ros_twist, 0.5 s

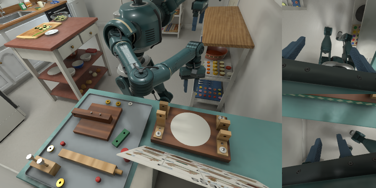R 418 -158 87, 12 -18 -98, -82 -57 1, 37. L 313 163 286, 0 0 -100, 0 -100 0, 110. Base. Camera 546 -718 613, -45 55 -70, 83 55 -10

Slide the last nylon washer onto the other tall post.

right_twist: {linear: {x: 0.000, y: 0.001, z: 0.001}, angular: {x: 0.00, y: 0.00, z: 0.00}}
right_gripper: {position: 0.037}
left_twist: {linear: {x: 0.000, y: 0.000, z: 0.000}, angular: {x: 0.00, y: 0.00, z: 0.00}}
left_gripper: {position: 0.110}
cmd_vel: {linear: {x: -0.162, y: -0.037}, angular: {z: -0.283}}
